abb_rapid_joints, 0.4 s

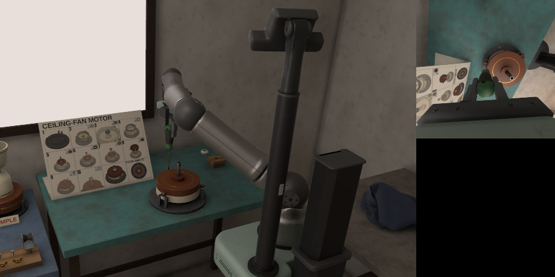R joints -54 58 -79 78 56 87 48, 612 150 1047, 0 0 -100, -92 -38 0, 32. Torso joints 520. Camera -845 797 1748, 79 -45 -41, -47 -88 6
MoveAbsJ [-54.1,57.8,-78.9,78.0,56.4,87.0,47.6], vmax, fine, tool0;
g_MoveTo 32.1;
Set_torso [520.1];

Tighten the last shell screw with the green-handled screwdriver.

MoveAbsJ [-54.0,54.3,-78.9,75.1,52.9,89.7,43.1], vmax, fine, tool0;
g_MoveTo 0.0;
